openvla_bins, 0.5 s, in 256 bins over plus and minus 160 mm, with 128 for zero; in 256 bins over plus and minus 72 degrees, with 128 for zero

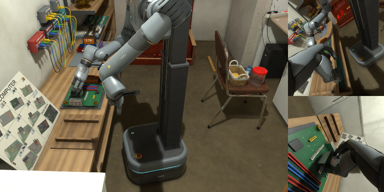R -384 -46 1385, -53 72 45, 3 54 -84, 42, tips 17 17 123, 26 77 125, 6 74 125, -14 43 57. L -118 59 1119, 0 80 60, 22 58 -78, 16, tips 17 -24 108, 26 -69 109, 6 -44 75, -13 -40 66. Base. Camera 872, 0 -80 -60

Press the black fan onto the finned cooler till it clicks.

128 128 128 128 128 128 116 124 92 142 130 150 133 128 147 135 128 128 128 128 128 128 128 128 128 43 128 128 128 128 128 128 128 128 128 128 128 128 128 128 128
